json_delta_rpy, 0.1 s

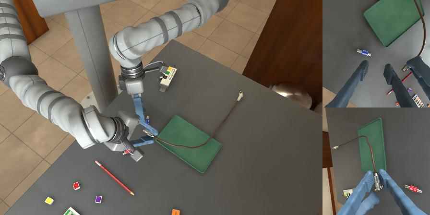R 656 60 112, -6 61 -79, 48 -68 -56, 11. L 564 60 92, 34 -2 -94, 91 -25 34, 38. Camera 970 -50 834, -47 21 -86, 38 93 2

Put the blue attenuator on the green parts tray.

{"right": {"grip": 0.00}, "left": {"position": {"x": 0.3, "y": 1.2, "z": -1.4}, "rotation": {"roll": -1.3, "pitch": 0.7, "yaw": 3.9}}}
